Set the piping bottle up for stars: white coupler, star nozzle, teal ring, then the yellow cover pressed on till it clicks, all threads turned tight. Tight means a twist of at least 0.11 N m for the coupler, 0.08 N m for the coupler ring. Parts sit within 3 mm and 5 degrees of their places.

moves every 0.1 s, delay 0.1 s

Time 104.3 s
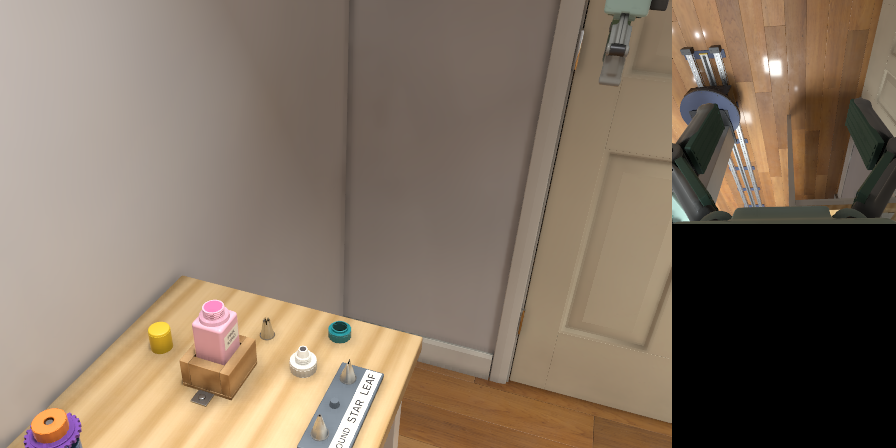C531 R600567460500600500538500592096e610519439

hold
B504500500
B515500500
B530501500
B543501499
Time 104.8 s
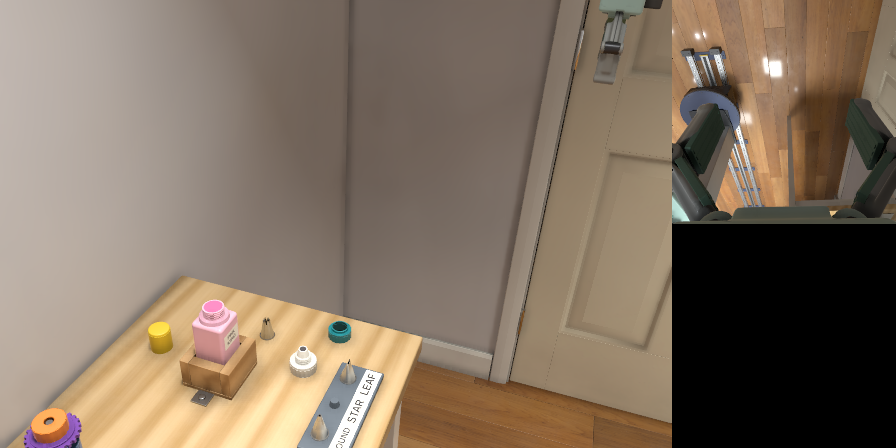C531 R597567461500600500538500592096e608519440

B553501499
B559502499
B561501499
B558501499
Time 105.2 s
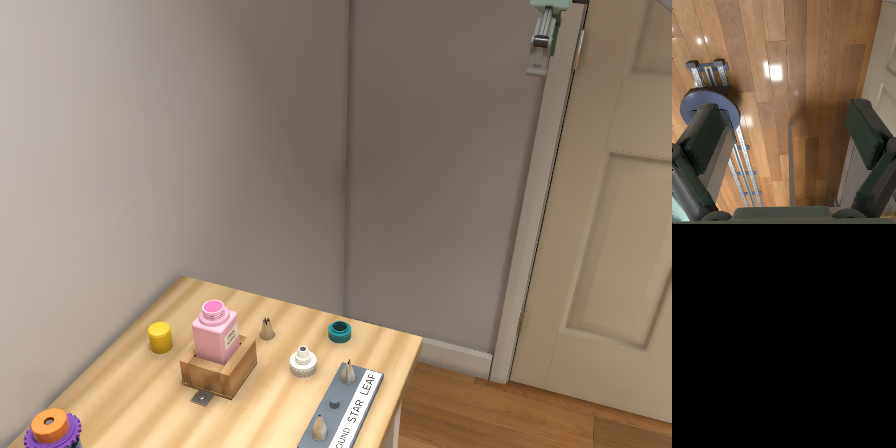C531 R575567470500600500539500592096e589519448

B551502499
B541501500
B528500500
B514501500
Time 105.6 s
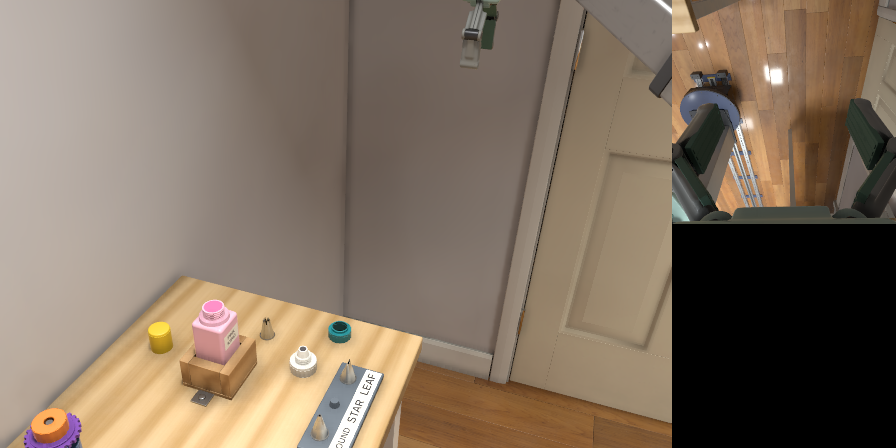C531 R556568478500600500539500592096e568519456

hold
hold
hold
hold
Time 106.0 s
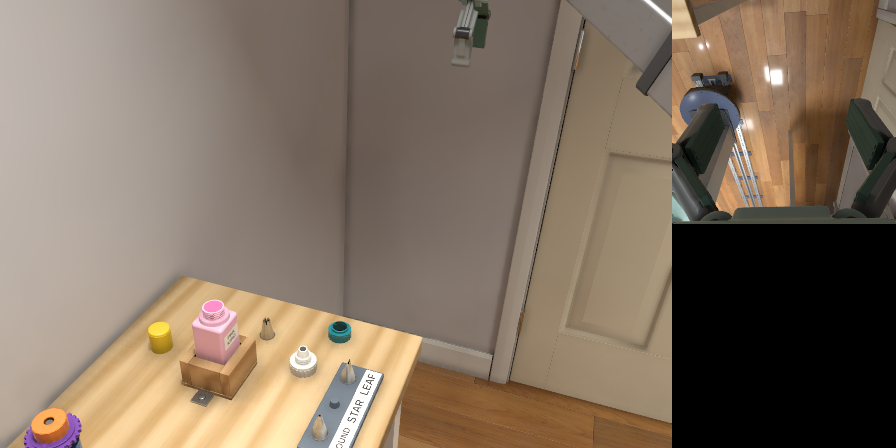C531 R555567478500600500539500592096e565519457

hold
hold
R492506491500499500460
R482512480500498500500
R470523467500496500500
